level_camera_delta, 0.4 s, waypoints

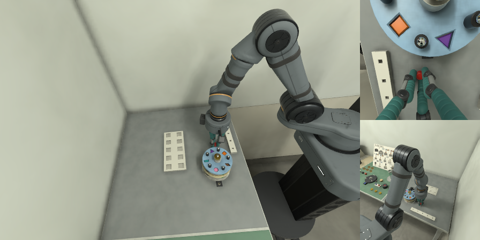R 107 697 458, 0 100 0, -72 0 -69, 15. Base. Camera 711, -7 74 67, 100 9 0

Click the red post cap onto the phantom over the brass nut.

R477422463500500500494 B500500500
